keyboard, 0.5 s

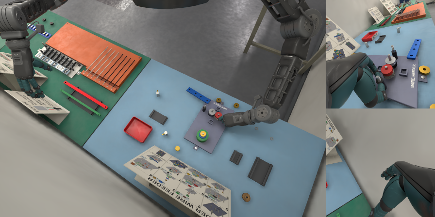R -507 563 379, 0 100 0, -6 0 -100, 96, tips 15 -12 123, 21 106 124, 4 106 125, -13 107 122. L 233 930 335, -7 97 24, 99 5 12, 5, tips 17 -32 107, 18 -59 109, 6 -45 63, -10 -44 56. Base. Camera 974, -9 91 40, 100 10 0

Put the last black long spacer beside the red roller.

L> f12 x5
